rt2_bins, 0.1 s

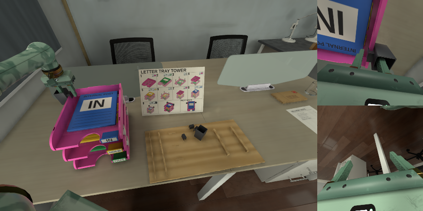R 169 -326 725, 41 0 -91, -2 100 -1, 110. L 454 620 997, 6 3 -100, -52 85 -1, 36. Base. Head 20 44. Camera 134 28 1404, 68 25 -69, 34 -94 0

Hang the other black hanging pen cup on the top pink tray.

0 128 128 128 128 128 128 0 128 127 141 128 128 128 172 128 128 128 128 128
